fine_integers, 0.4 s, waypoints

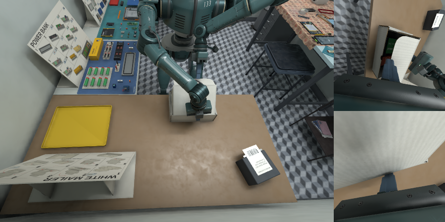R 577 18 66, 0 20 -98, -1 98 20, 0. L 379 27 158, 60 0 -80, 80 1 60, 0. Base. Camera 928 -179 726, -51 5 -86, 4 100 4
57664,1803,6600,148,-31252,-3142,0,37932,2716,15846,18482,18574,6082,0,0,0,0

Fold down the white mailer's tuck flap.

57421,1905,6463,190,-31179,-3132,0,40526,2729,13556,18612,18730,5900,0,-2,5,1
